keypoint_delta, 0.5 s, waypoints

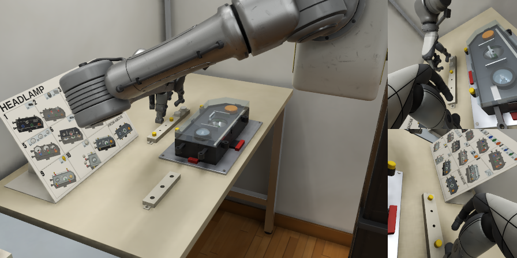R -87 621 1356, 0 100 0, -89 0 -45, 14, tips 16 29 122, 18 72 123, 7 47 80, -11 44 71. L -100 551 1114, 0 100 0, -7 0 -100, 14, tips 16 -30 122, 18 -72 123, 7 -47 80, -11 -43 71. Base. Camera 694, 0 47 88, 100 1 0

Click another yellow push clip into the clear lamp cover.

R500532499t500500500i500500500m500500500r500500499 L500500500t500500500i500500500m500500500r500500500 B500500500
